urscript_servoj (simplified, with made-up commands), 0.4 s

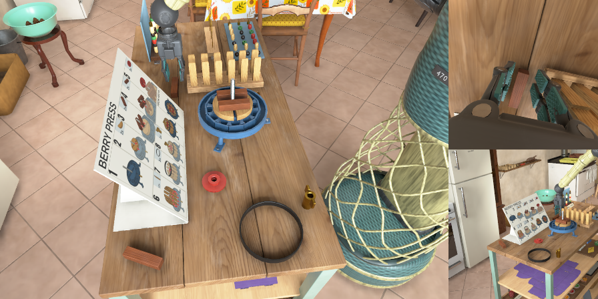R joints 127 28 -3 84 -22 -40 98, 795 -531 45, 1 -1 -100, -96 28 -1, 42. Torso joints 645. Base. Camera 908 414 726, -19 -61 -77, -95 32 -1
servoj([2.2117, 0.4894, -0.0503, 1.4693, -0.3860, -0.7054, 1.7179])
rq_move(159)
set_torso([0.645])
set_base([0.000, 0.000, 0.0000])

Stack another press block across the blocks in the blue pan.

servoj([2.1853, 0.4883, -0.0460, 1.4613, -0.3810, -0.6882, 1.7156])
set_base([0.000, 0.000, -0.0003])
